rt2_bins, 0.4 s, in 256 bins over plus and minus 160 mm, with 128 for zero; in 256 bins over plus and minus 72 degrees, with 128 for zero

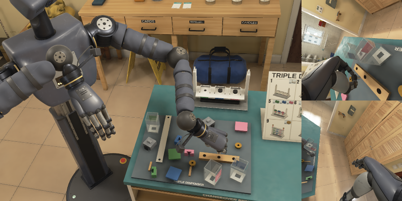R 484 -59 445, 0 0 -100, 100 0 0, 96, tips 15 -12 123, 21 106 124, 4 106 125, -13 107 122, -28 104 102. L 631 325 82, -11 41 -91, -97 -26 0, 8, tips 15 -30 124, 15 -62 125, 7 -44 64, -10 -41 57, -21 -41 52. Base. Camera 1115 -275 1123, -60 39 -70, 63 77 -12

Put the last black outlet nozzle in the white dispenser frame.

0 128 128 128 128 128 128 0 128 128 128 128 128 128 128 128 128 128 128 128 128 128 128 124 132 131 128 128 129 255 128 128 128 128 128 128 128 127 128 127 127 126 128 128 128 128 128 128
